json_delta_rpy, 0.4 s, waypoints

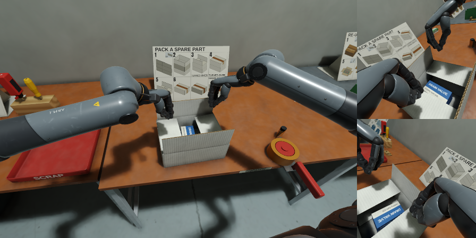R 551 -265 1040, -14 29 -95, 91 41 -1, 0, tips 15 46 121, 24 50 124, 6 50 124, -13 51 121. L 529 -86 1042, -15 -26 -95, -80 60 -4, 0, tips 15 -46 122, 24 -51 124, 6 -50 124, -13 -52 121. Base. Head -14 46. Camera 127 -20 1443, 68 -17 -72, -25 -97 0

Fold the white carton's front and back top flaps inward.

{"right": {"position": {"x": 87.2, "y": 41.8, "z": 2.0}, "rotation": {"roll": -3.5, "pitch": -5.0, "yaw": 21.7}, "thumb": {"thumb_x": 7.6, "thumb_y": 30.7, "thumb_z": -18.6}, "index": {"index_x": -1.9, "index_y": -21.1, "index_z": -11.6}, "middle": {"middle_x": 0.0, "middle_y": -10.8, "middle_z": -6.2}, "ring": {"ring_x": -0.5, "ring_y": 0.9, "ring_z": 0.0}}, "left": {"position": {"x": -112.9, "y": -42.8, "z": 3.6}, "rotation": {"roll": 4.5, "pitch": -9.2, "yaw": -23.6}, "thumb": {"thumb_x": 7.2, "thumb_y": -31.3, "thumb_z": -18.9}, "index": {"index_x": -2.1, "index_y": 21.6, "index_z": -11.5}, "middle": {"middle_x": 0.0, "middle_y": 11.1, "middle_z": -6.1}, "ring": {"ring_x": -0.4, "ring_y": -0.1, "ring_z": -0.1}}, "base": {"forward": -0.1, "left": 0.0, "turn_left": 0.0}}
